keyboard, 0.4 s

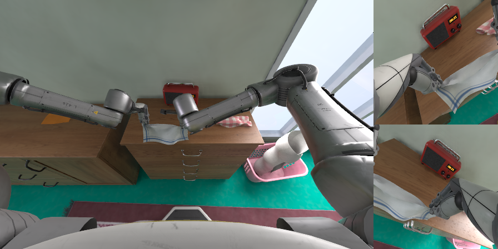R -21 522 426, -6 99 -11, 11 12 99, 0, tips 17 41 135, 26 53 135, 10 57 136, -11 51 132. L -226 522 448, 3 99 -12, -11 -11 -99, 0, tips 18 -46 133, 26 -51 135, 7 -55 135, -12 -51 132. Base. Head 0 50. Camera 1530, 0 77 63, 100 0 0

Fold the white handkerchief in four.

R> d1 f31 w14 k9 j1 L> d1 f31 w14 k9 j2
